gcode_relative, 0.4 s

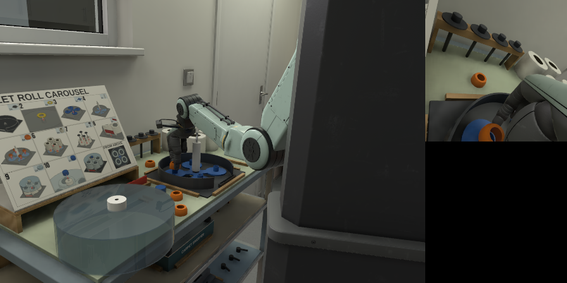R 552 448 936, 0 0 -100, 88 47 0, 20, tips 19 29 149, 20 82 150, 8 54 75, -14 52 68. Base. Camera -535 151 1342, 95 14 -27, 16 -99 5

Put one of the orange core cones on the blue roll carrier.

G91 G1 X-0.1 Y-0.1 Z-10.0 A0.0 B0.0 C0.0 S4.4
M100 (thumb) 1.0 0.7 -1.0
M100 (index) -0.2 1.0 0.2
